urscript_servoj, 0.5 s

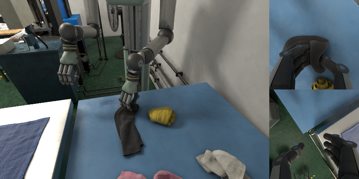R joints 1 2 -14 110 -9 -88 15, 525 -126 982, 37 6 -93, 92 14 37, 50, tips 0 -35 145, 23 32 146, 0 33 147, -23 33 146. L joints -5 4 -9 98 -12 -78 -1, 485 171 864, 25 -3 -97, -89 38 -25, 15, tips 0 17 144, 23 -17 146, 0 -16 146, -23 -15 146. Torso joints 936. Base. Camera 958 381 1378, -73 -28 -62, -34 94 -2
servoj([0.0127, 0.0357, -0.2482, 1.9226, -0.1537, -1.5444, 0.2536]) # right
rq_move(155) # right
set_thumb([0.000, -0.035, 0.145]) # right
set_index([0.023, 0.032, 0.146]) # right
set_middle([0.000, 0.033, 0.147]) # right
set_ring([-0.023, 0.033, 0.146]) # right
servoj([-0.0799, 0.0678, -0.1625, 1.7150, -0.2059, -1.3591, -0.0152]) # left
rq_move(224) # left
set_thumb([0.000, 0.017, 0.144]) # left
set_index([0.023, -0.017, 0.146]) # left
set_middle([0.000, -0.016, 0.146]) # left
set_ring([-0.023, -0.015, 0.146]) # left
set_torso([0.936])
set_base([0.000, 0.000, 0.0000])

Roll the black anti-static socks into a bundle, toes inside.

rq_move(154) # right
set_index([0.023, 0.033, 0.146]) # right
set_middle([0.000, 0.033, 0.146]) # right
servoj([-0.1235, 0.1152, -0.2050, 1.7421, -0.1649, -1.2292, 0.0032]) # left
rq_move(255) # left
set_thumb([0.000, -0.006, 0.134]) # left
set_index([0.023, -0.003, 0.141]) # left
set_middle([0.000, -0.002, 0.142]) # left
set_ring([-0.023, -0.001, 0.141]) # left
set_base([0.000, 0.000, -0.0001])
